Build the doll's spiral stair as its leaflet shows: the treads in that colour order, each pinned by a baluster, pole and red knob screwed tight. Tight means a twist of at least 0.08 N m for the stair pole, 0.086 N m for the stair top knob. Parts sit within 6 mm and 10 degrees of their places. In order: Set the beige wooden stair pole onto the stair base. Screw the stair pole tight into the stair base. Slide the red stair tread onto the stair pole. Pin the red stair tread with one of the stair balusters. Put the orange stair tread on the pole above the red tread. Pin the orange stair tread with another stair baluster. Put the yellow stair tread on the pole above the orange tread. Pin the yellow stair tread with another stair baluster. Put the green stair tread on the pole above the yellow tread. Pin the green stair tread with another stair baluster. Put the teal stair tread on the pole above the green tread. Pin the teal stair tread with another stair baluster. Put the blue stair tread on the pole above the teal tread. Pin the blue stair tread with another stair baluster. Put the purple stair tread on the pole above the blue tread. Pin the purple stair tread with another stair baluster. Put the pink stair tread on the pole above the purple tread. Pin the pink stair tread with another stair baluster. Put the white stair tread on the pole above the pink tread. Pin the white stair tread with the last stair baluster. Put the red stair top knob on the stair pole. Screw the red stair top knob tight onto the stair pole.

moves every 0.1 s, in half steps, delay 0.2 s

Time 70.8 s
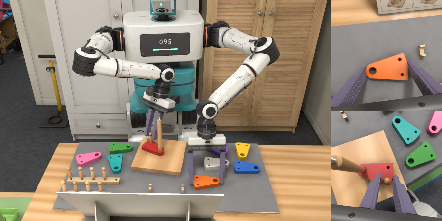C532 R478701526478594475423499563027e427614517 L530714475501594466400500497096e583613536

R462458458501500498500 L489428502
R441458435 L476408506500502500500
R425468421 L455404511500504500500
R419478414 L435410514500506500500e468448501
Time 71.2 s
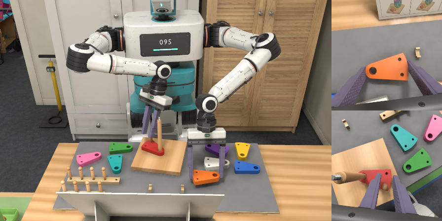C532 R474695521478594475423499563027e419610519 L529705476501594466400500497096e584608537

R418484412 L416424520500508500500
R416484411 L405436525502510501500
R418484412497500501500 L404442535502510501500
R418486412 L408444547500510500500
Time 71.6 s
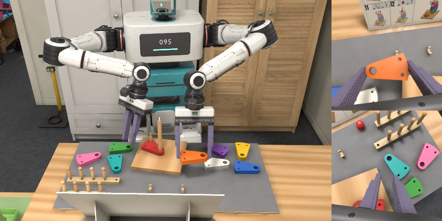C532 R457689503479594475423499563027e398608526 L516685479499594465400500502096e578597537

R416486411 L419444562500510500500
R418486412 L428444573500510500500
R422486418e476498519 L440446582500510500500
R430488425498500499500e487496512 L448452587502508501500e471456519
